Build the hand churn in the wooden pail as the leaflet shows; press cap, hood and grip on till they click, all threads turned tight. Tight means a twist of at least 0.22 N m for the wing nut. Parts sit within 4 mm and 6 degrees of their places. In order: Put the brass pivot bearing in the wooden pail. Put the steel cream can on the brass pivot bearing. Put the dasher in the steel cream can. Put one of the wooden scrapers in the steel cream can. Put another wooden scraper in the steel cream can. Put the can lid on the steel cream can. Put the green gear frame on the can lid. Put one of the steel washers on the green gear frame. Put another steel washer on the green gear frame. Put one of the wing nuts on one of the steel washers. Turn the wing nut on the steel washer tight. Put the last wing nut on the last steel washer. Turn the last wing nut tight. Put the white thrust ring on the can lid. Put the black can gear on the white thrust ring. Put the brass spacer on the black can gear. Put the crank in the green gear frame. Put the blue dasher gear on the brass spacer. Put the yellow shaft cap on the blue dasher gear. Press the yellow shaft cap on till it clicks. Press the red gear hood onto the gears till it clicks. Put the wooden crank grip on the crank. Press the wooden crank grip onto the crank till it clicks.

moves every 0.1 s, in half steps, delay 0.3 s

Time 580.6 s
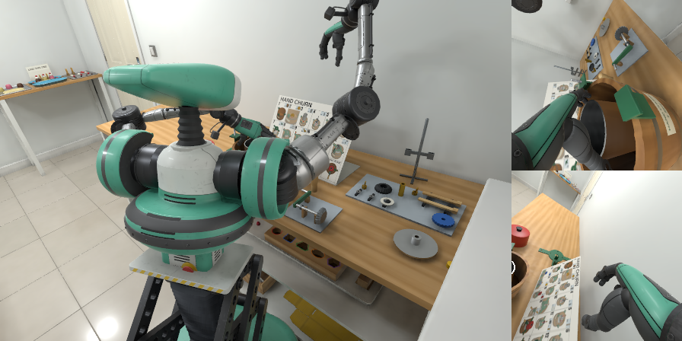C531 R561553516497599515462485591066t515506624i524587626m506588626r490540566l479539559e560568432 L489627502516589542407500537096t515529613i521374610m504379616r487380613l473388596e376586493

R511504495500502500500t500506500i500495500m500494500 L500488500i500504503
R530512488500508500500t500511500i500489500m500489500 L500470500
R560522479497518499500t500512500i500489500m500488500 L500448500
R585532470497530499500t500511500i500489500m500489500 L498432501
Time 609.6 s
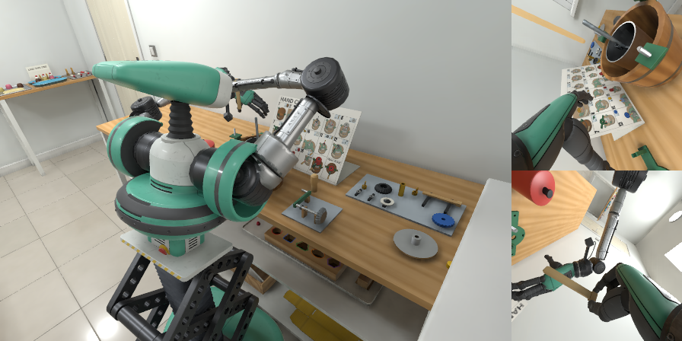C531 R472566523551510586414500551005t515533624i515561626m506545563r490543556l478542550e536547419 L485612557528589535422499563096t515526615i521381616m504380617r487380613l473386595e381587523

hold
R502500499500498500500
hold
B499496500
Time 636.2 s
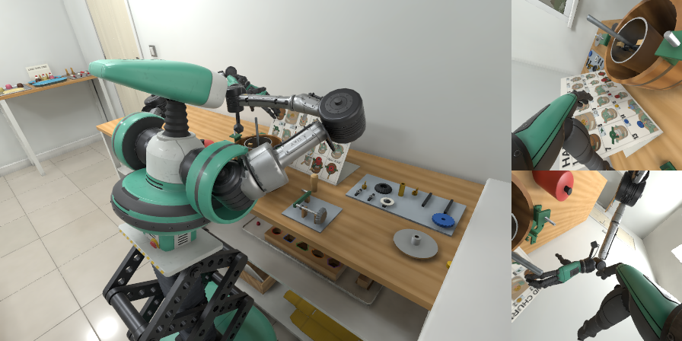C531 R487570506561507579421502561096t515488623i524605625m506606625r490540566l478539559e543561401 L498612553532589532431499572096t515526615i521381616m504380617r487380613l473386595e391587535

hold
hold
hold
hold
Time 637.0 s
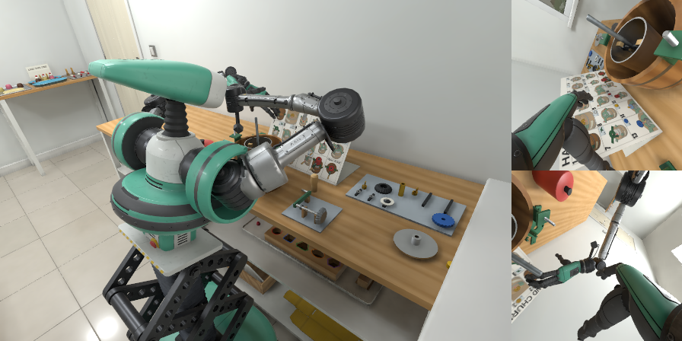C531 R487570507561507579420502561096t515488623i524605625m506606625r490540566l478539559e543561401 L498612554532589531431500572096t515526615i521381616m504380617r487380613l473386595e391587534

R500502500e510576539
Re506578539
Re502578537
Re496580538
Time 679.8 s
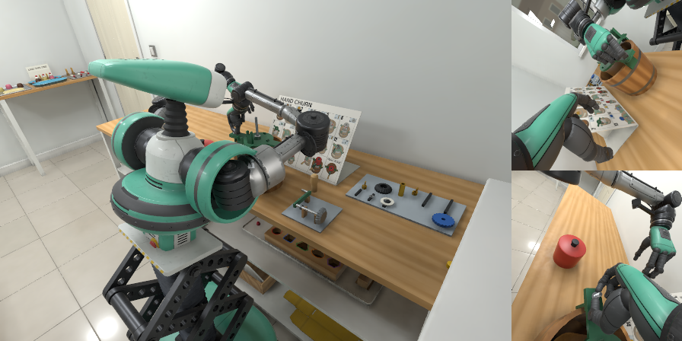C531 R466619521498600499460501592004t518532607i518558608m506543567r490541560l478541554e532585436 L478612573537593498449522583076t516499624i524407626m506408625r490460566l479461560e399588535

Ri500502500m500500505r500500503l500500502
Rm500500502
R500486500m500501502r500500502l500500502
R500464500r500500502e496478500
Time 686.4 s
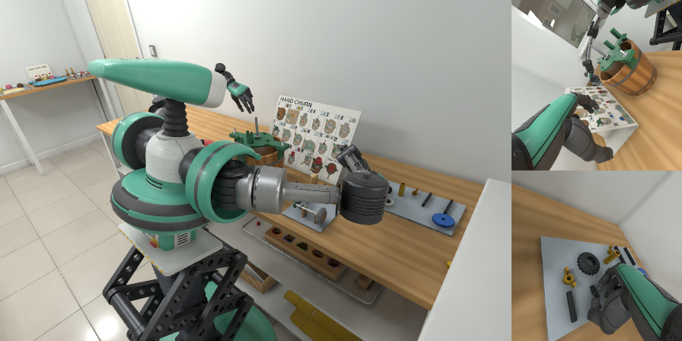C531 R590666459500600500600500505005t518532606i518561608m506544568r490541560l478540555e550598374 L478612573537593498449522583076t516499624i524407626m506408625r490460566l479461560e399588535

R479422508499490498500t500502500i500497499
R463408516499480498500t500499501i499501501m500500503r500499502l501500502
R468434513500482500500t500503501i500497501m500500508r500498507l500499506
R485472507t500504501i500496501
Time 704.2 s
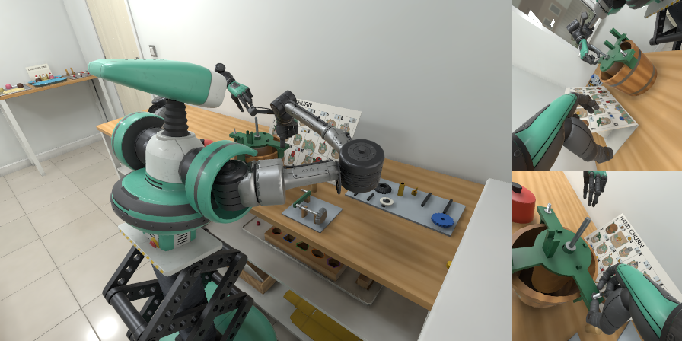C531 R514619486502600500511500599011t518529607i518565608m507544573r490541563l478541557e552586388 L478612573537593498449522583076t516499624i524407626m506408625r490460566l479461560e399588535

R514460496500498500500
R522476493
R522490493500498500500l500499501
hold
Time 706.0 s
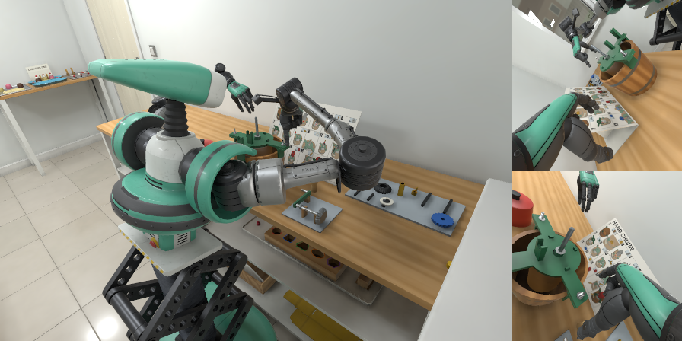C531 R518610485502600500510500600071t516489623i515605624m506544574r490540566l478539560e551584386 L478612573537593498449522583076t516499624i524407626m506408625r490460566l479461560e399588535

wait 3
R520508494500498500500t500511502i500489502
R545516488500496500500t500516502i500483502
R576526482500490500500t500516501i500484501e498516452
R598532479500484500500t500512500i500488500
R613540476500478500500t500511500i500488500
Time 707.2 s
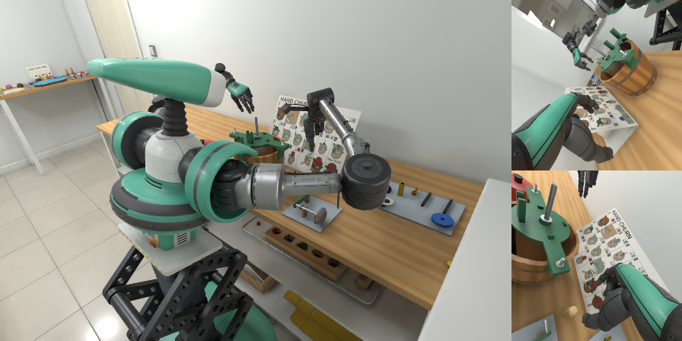C531 R540618480501600500497500600037t515511625i515581625m506544574r490540566l478539560e551589376 L478612573537593498449522583076t516499624i524407626m506408625r490460566l479461560e399587535

R615560487500470500500t500499500
R611564489499472498500t501514497i502483496m500500499r500500499l501501499e506518543
R608570491499476498500t500502500i500498500m501500500r500500501l501500500e504516552
R595576492501482497500t500513497i501489497m500500499r500500499l501500499
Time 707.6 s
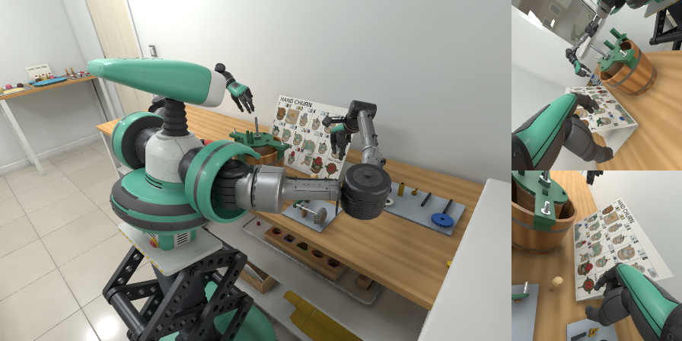C531 R565629477499600500476500597019t515523625i515570626m506544574r490540566l478539560e551594374 L478612573537593498449522583076t516499624i524407626m506408625r490460566l479461560e399587535

R576578497502488499500t499496501i498507502m500500501r500500501l500500501
R546568497i499505501
R519550500499498498500
R504526500
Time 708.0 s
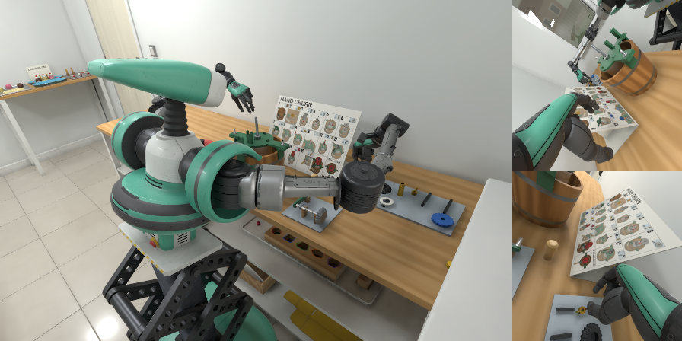C531 R585644475499600500461500592006t516532623i516560624m506544573r490540565l479539559e551598384 L478612573537593498449522583076t516499624i524407626m506408625r490460566l479461560e399587535

Rl500500499
hold
hold
R500514500
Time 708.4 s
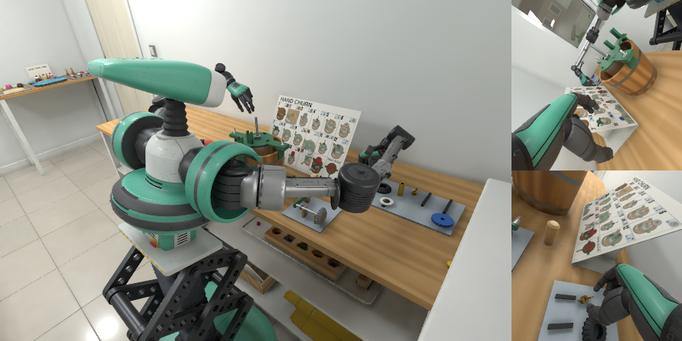C531 R589653475499600499460500592015t515526624i515567625m506544575r490540566l479539560e551602390 L478612573537593498449522583076t516499624i524407626m506408625r490460566l479461560e399587535

R498530501
R497540499502502499500
R497540499
R499532498
R498520501
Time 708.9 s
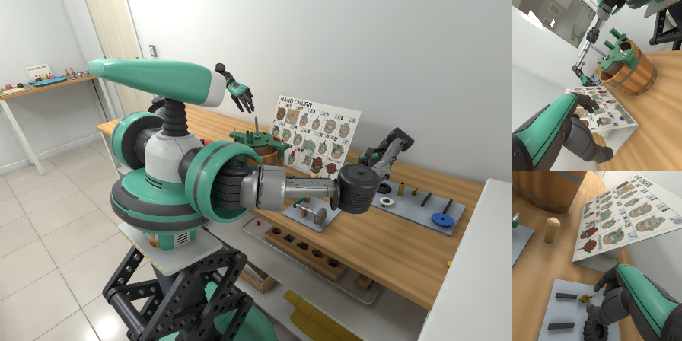C531 R589655475500600499460500592015t515525624i515567625m506544575r490540566l478539559e551603390 L478612573537593498449522583076t516499624i524407626m506408625r490460566l479461560e399587535

R498508501
hold
R500500500
Rt500503500i500498500
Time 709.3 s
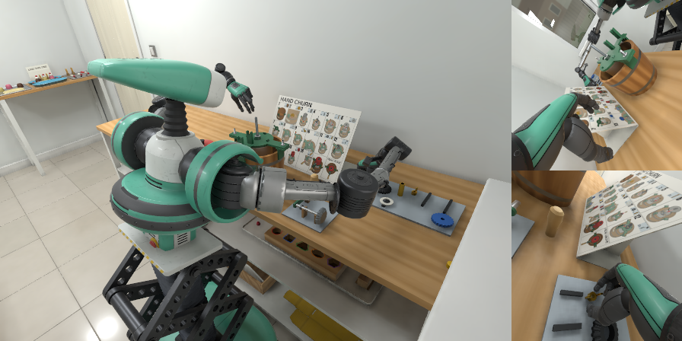C531 R589662475500600500461500592015t515525624i515567625m506544575r490540566l478539559e550606389 L478612573537593498449522583076t516499624i524407626m506408625r490460566l479461560e399587535

Rt500506500i500495500
hold
Rt500505500i500495500
Rt500505500i500495500
Ri500497500
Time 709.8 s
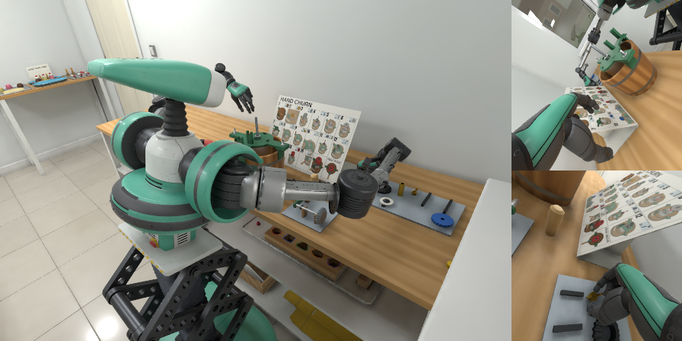C531 R589663476500600500461500592012t515528624i515565625m506544574r490540566l478539559e550606389 L478612573537593498449522583076t516499624i524407626m506408625r490460566l479461560e399587535

Rt500503499i500496499r500500499
Rt501508497i502492497m500500497r500500497l501500498
Rt501512495i502487495
Rm500500497r500500497l501501497
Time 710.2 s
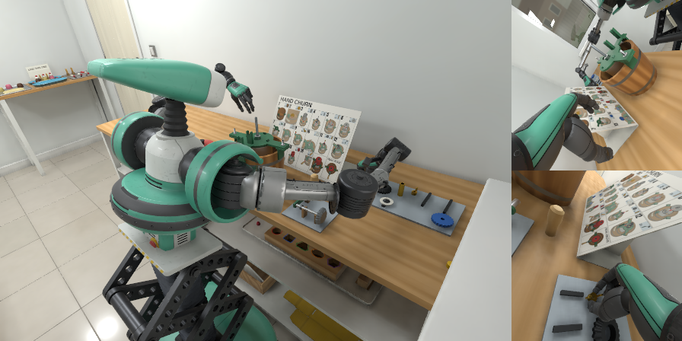C531 R589662476500600500461500592006t515532625i515562626m506544574r490540566l478539559e550606389 L478612573537593498449522583076t516499624i524407626m506408625r490460566l479461560e399587535

Rt501513496m500500497r500500497
Rm500500497r500500497l501500498
Rm500500497r500500497l500500498
hold
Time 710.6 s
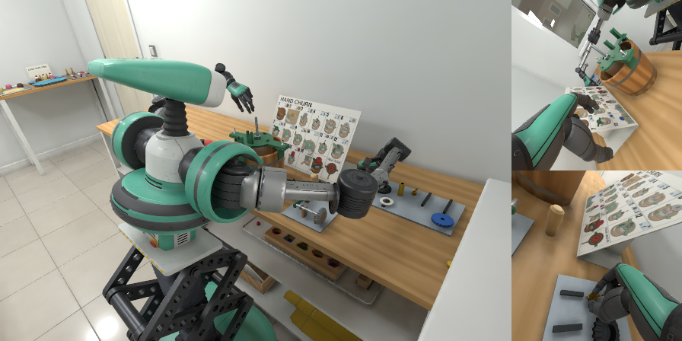C531 R589663476500600500461500592004t515533624i516560625m506544572r490540564l479539558e550606389 L478612573537593498449522583076t516499624i524407626m506408625r490460566l479461560e399587535

Rm500500497r500501497l500500498
R499494498
R499476498i502488496m500500497r500501497l500501498
R498454501500498500500e505476497
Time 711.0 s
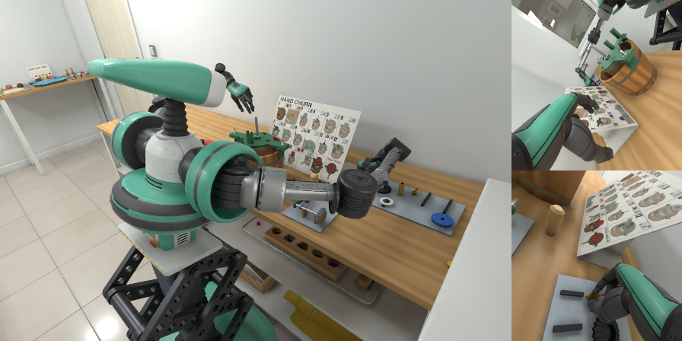C531 R589663476500600500461500592004t515533624i516560625m506544568r490540560l479540554e550606389 L478612573537593498449522583076t516499624i524407626m506408625r490460566l479461560e399587535

R486428509500494500500m500500497r500501498
R470410516500488500500m500501498l500501499
R444404528500482500500
R424412536500478500500
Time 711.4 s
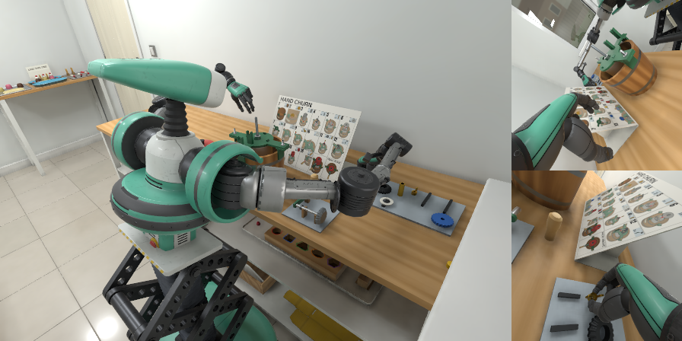C531 R589658476500600500460500592004t515533624i516560625m506544565r490541557l478541552e551604389 L478612573537593498449522583076t516499624i524407626m506408625r490460566l479461560e399588535

R409424543498474501500
R401432546498470501500e499474532
R398438548498468501500e497474537
R395442547500468500500e496478543
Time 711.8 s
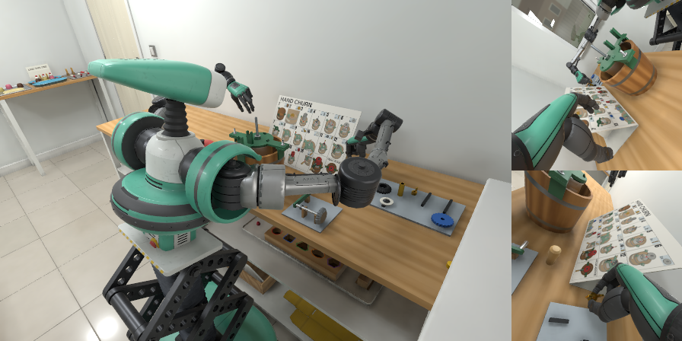C531 R577638482501600500448500586005t515533624i516560625m506545563r490542556l478542551e552599390 L478612573537593498449522583076t516499624i524407626m506408625r490460566l479461560e399588535

R392448547500466500500e493484549
R391446545501464502500e490482559
R390450543499464503500e485482562
R390452543498464501500e481480567
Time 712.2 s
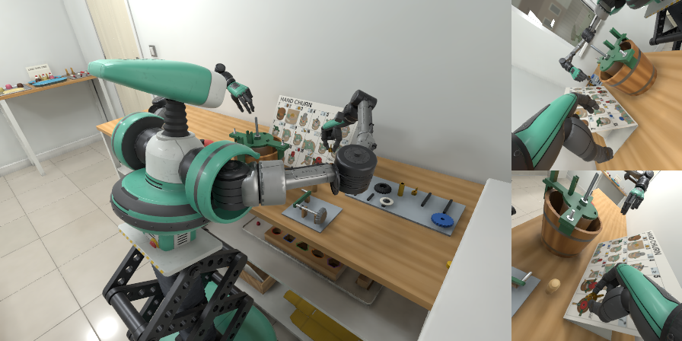C531 R556626491501600500431501572005t515533624i516560625m506545563r490542556l478542551e551594397 L478613573537593498449522583076t516499624i524407626m506408625r490460566l479461560e399588535

R388454544500464500500e476478570
R387456543500464500500e470480573
R386454541501464502500e464476575
R385458539501466502500e458476576
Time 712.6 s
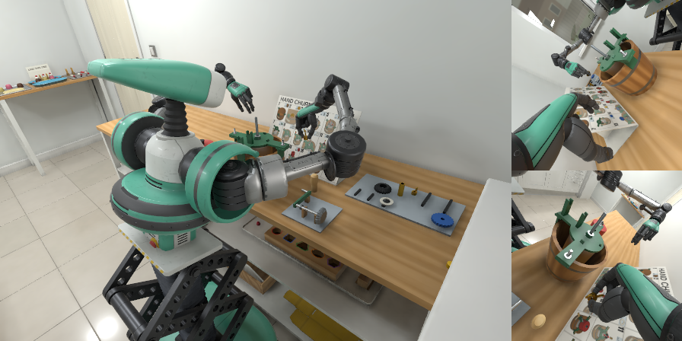C531 R536617499500600499416501555005t515533624i516560625m506545563r490542556l478542551e548590409 L478612573537593498449522583076t516499624i524407626m506408625r490460566l479461560e399588535

R385458539500468500500
R384460538500468500500
R381464537500470500500
R380466535500472500500e430472565
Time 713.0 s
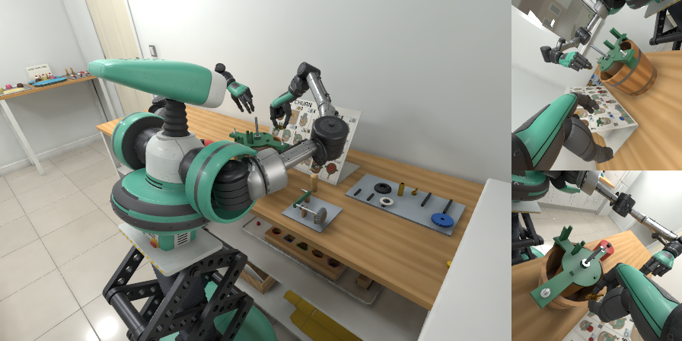C531 R510607509500600500405500530005t515533624i516560625m506545563r490542556l478542551e541585424 L478612573537593498449522583076t516499624i524407626m506408625r490460566l479461560e399588535

R379472534500476500500e423470565
R383480531500478500500e422464552
R398500526501484502500e437466535
R422522519501490502500e460476518
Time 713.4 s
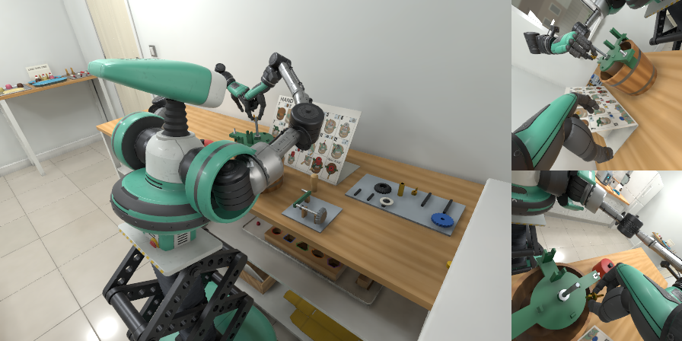C531 R486600516501600499400501509005t515533624i516560625m506545563r490542556l478542551e528580440 L478612573537593498449522583076t516499624i524407626m506408625r490460566l479461560e399588535

R457536511e485492507
R483538503e503504498
R498524501
hold
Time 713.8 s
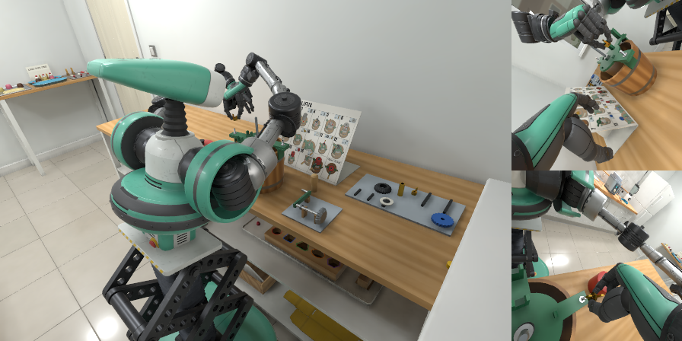C531 R467602521500600499400500499005t515533624i516560625m506545563r490542556l478542551e515574448 L477612573537593498449522583076t516499624i524407626m506408625r490460566l479461560e399587535

R499500498
hold
R500500500
R500506500
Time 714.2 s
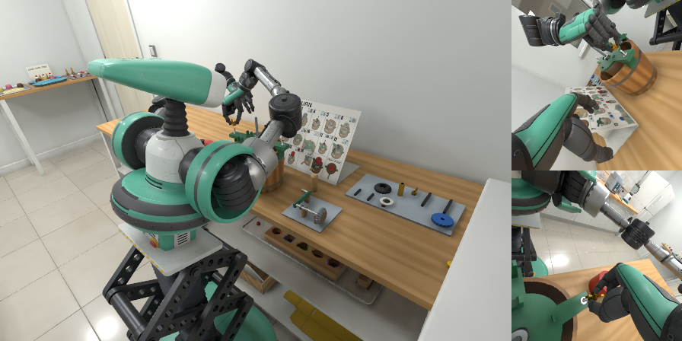C531 R466606521500600499400500499005t515533624i516560625m506545563r490542556l478542551e515574448 L478612573537593498449522583076t516499624i524407626m506408625r490460566l479461560e399587535

R499514498498500501500
R499516498
R500516500499500503500
R500514500
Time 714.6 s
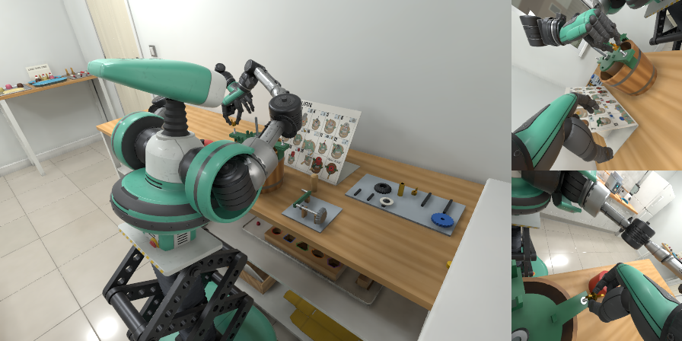C531 R466607521500600499400500499005t515533624i516560625m506545563r490542556l478542551e515575448 L478612573537593498449522583076t516499624i524407626m506408625r490460566l479461560e399588535

R500514500
R502516499
R502520499
R499514498
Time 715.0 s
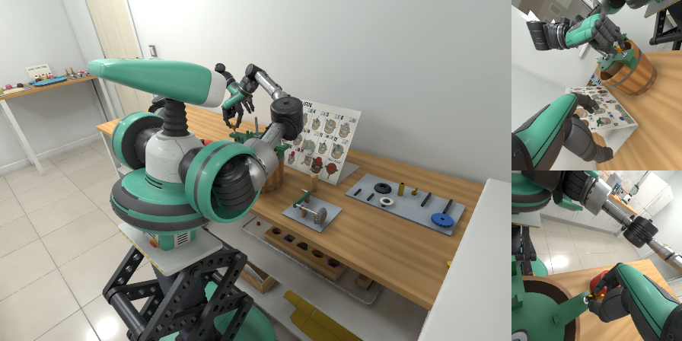C531 R466610521498600499400498499005t515533624i516560625m506545563r490542556l478542551e516577448 L478612573537593498449522583076t516499624i524407626m506408625r490460566l479461560e399588535

hold
hold
hold
hold
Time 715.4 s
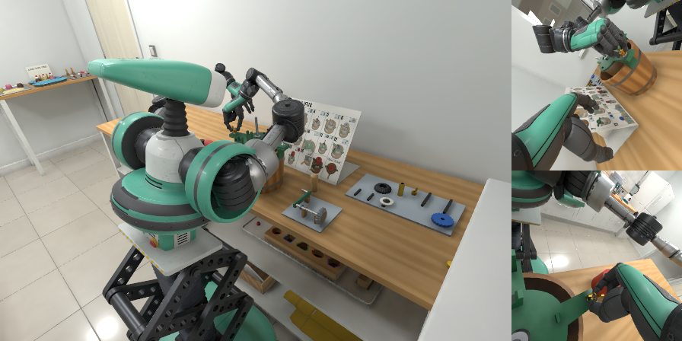C531 R466613521498600499400498499005t515533624i516560625m506545563r490542556l478542551e517579448 L478612573537593498449522583076t516499624i524407626m506408625r490460566l479461560e399588535

Rt500509497i501491497r500501500
Rt500503499i500497499
Rt500499500i500501500r500499500
Rt500499500i500501500r500499500
R500500500t500499500i500502500
Rt500498500i500502500
Rt500494500i499506500m500500502r500500501l500499501
Rt500490500i499510500m500501504r500498503l500500503
Rm500499506r500499506l500499503
Ri500506500m500499503r500499504l501497504
Rm500498505r500500503l501498504
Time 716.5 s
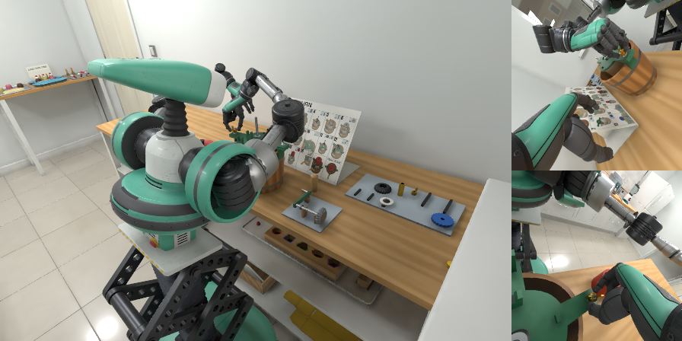C531 R466613521498600499400498499011t515529624i515564625m506545564r490542556l478541551e517579448 L478612573537593498449522583076t516499624i524407626m506408625r490460566l479461560e399588535

Rm500499505r500500502l501499504
R502498499r500500502
R511492498m500500503r500500502
R519486500r500500502l500500501
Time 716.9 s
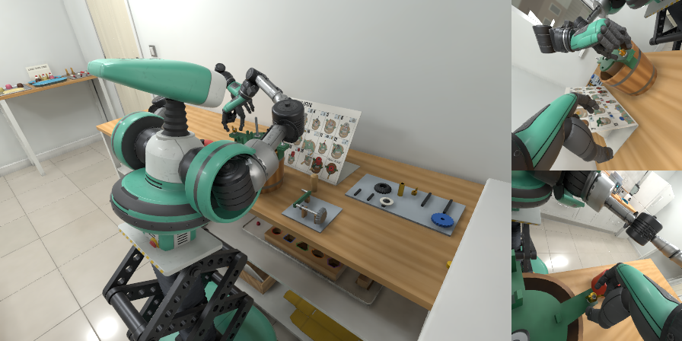C531 R466614521498600499400498499023t515521624i515573625m507543570r491540562l479539557e517579448 L478612573537593498449522583076t516499624i524407626m506408625r490460566l479461560e399588535

R519488512500502500500r500500502l500500501
R516494521
R517500523500502500500
R523500518499504498500
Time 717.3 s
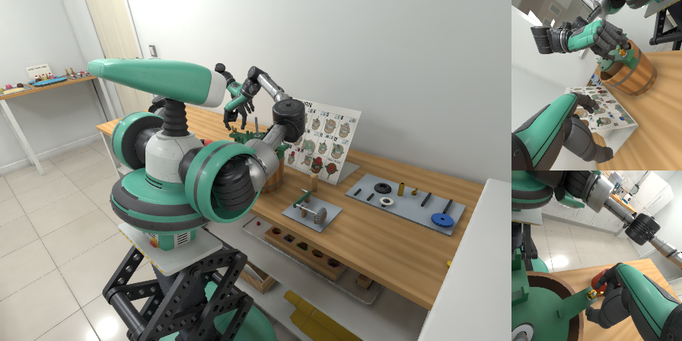C531 R469612521498600499400498499023t515520624i515574625m507543574r491540565l479539559e517578448 L478612573537593498449522583076t516499624i524407626m506408625r490460566l479461560e399588535

R530500510i500497500
R532500499502504499500
R529500486i500495500e530494481
R527500478500504500500i500494500
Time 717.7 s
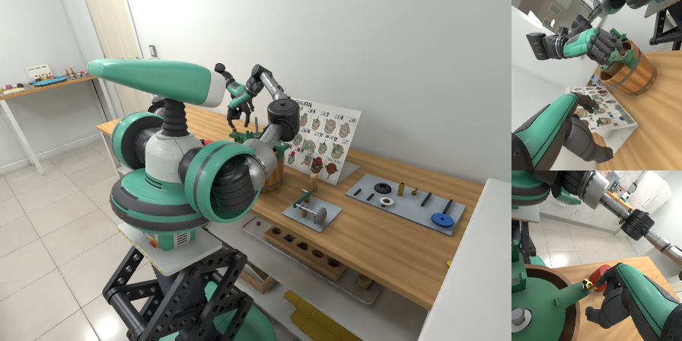C531 R472612525498600498400498501025t515520624i515576625m507543574r491540566l479539559e514579450 L477612573537593498449522583076t516499624i524407626m506408625r490460566l479461560e399588535

R517500470
R505500466500504500500i501494499
R493500467i501496499
R484500470500502500500
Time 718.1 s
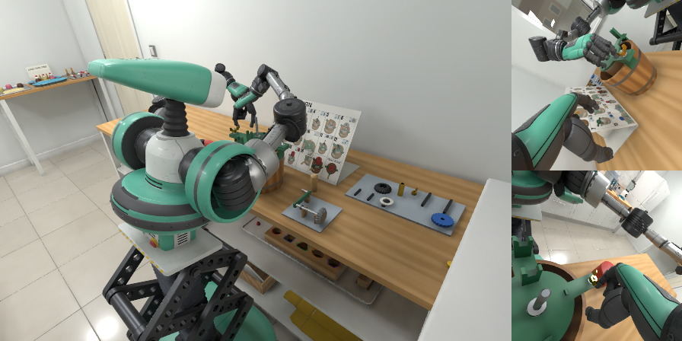C531 R478612523499600499400499504024t515520624i514574626m507543574r491540566l479539559e518578447 L478612573537593498449522583076t516499624i524407626m506408625r490460566l479461560e399588535

R476500477498502501500
R470500486i501501500
R468500499500502500500i500503501
R468500509500504500500i500504501
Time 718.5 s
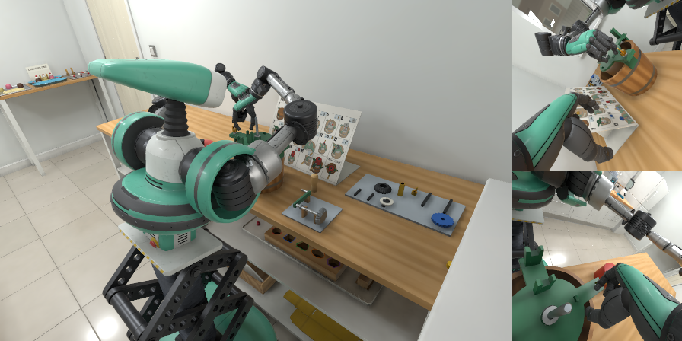C531 R476612517499600499400499506021t515520624i515569625m507543574r491540566l479539559e525578442 L478612573537593498449522583076t516499624i524407626m506408625r490460566l479461560e399588535

R474500519i500505501e480492513
R483500525500502500500i500506501
R493500530502504499500i499507501
R503500531i499507500
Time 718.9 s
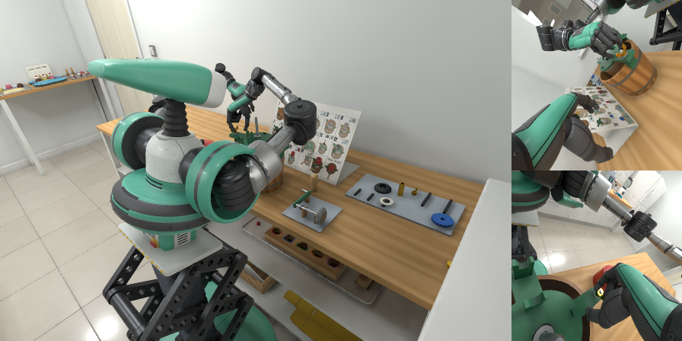C531 R471612517498600498400498508021t515520624i516568625m507543574r491540566l479539559e525578442 L478612573537593498449522583076t516499624i524407626m506408625r490460566l479461560e399588535

R514500529500504500500
R524500523500504500500i498502500
R529500512500504500500i498499500
R533500500502504499500i499497500
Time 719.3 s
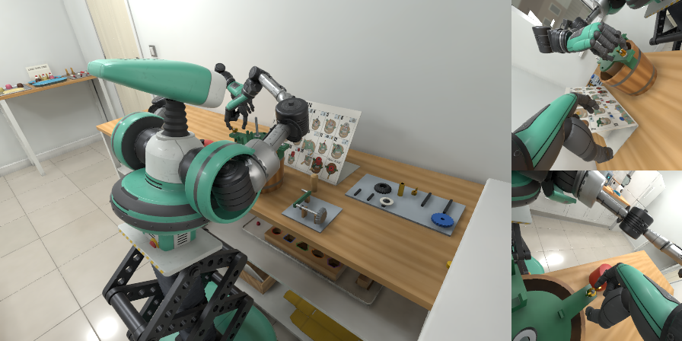C531 R469612522499600499400499510025t515520624i516576626m507543574r491540566l479539559e520577446 L477612573537593498449522583076t516499624i524407626m506408625r490460566l479461560e399588535

R531500490500504500500i500495500
R526500481500504500500i500494500
R518500472i501492499
R509498469500502500500i501492499e533494470
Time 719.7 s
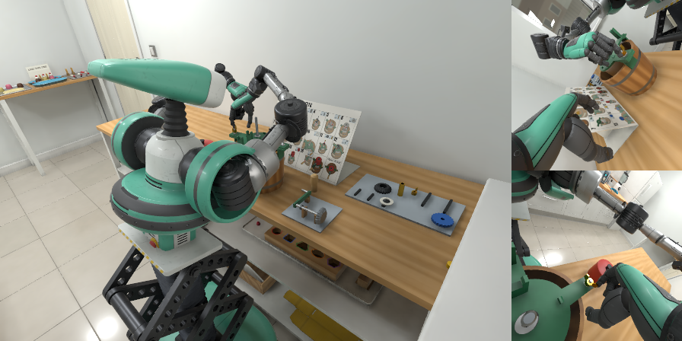C531 R475612524499600499401499512026t515520624i514579626m507543574r491540566l479539559e519578446 L477612573537593498449522583076t516499624i524407626m506408625r490460566l479461560e399588535

R498498466500502500500i502492499
R487498468500502500500
R477500474500502500500
R472500485500504500500
